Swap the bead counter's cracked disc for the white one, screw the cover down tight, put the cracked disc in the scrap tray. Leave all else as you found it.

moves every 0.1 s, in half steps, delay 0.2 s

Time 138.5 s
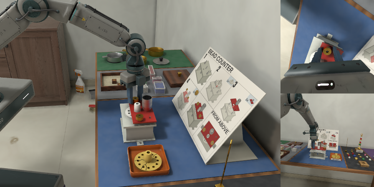C529 R496638475500600500564500577037e416544469

R500500500500384500500
R500500500500382500500e502510463
R500500500500382500500
R499500499500382500500
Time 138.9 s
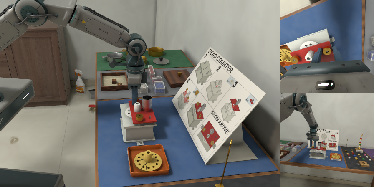C529 R496638475499600501477499597037e416545463

R499502501499382501500
R500500500500384500500
R500500500500384500500
R499500499500382500500
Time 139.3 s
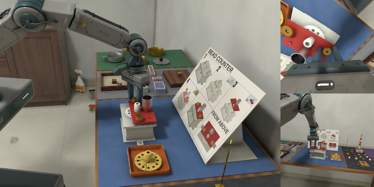C529 R496638475499600501413499549037e416548457

R500500500500382500500e502520469
R500500500500384500500
R499500499500384500500
R500500500500382500500
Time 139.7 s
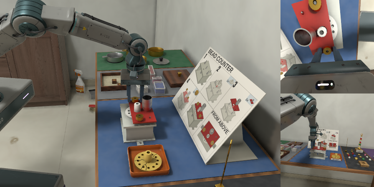C529 R496638475499600500405499470037e417551451

R500500500500382500500
R501500499500382500500e503524473
R500500500500382500500
R500500500500384500500
